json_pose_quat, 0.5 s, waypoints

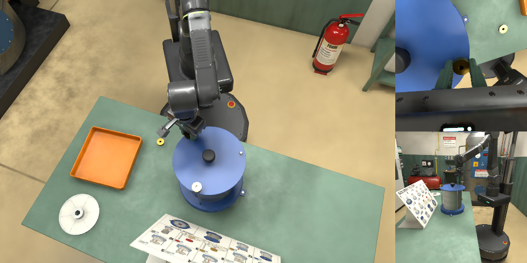R 449 -102 246, 0 0 -100, -76 -65 0, 27. Base. Camera 917 -111 1170, -45 4 -89, 20 98 -6
{"arm": {"position": [0.449, -0.102, 0.246], "rotation": [0.002, 0.908, -0.418, 0.000], "gripper": 0.027}, "base": [0.000, 0.000, 0.000]}

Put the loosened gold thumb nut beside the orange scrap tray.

{"arm": {"position": [0.448, -0.101, 0.250], "rotation": [0.002, 0.987, -0.163, -0.001], "gripper": 0.016}}
